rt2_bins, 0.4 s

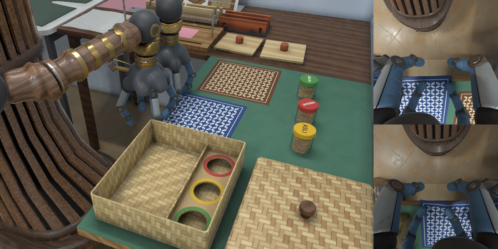R 465 -31 20, -3 0 -100, 74 67 -2, 86, tips 0 -52 179, 52 0 179, -1 53 179, -50 -2 179. L 472 119 20, -4 0 -100, -67 75 3, 83, tips 0 52 179, 52 0 179, 3 -50 178, -52 -1 179. Base. Camera 856 -828 648, -26 76 -60, 95 32 0

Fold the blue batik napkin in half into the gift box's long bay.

0 128 128 128 128 128 128 145 128 128 128 128 128 128 129 127 128 127 129 127 128 128 128 128 128 128 145 128 128 128 128 128 128 126 125 128 128 129 128 128 128 128
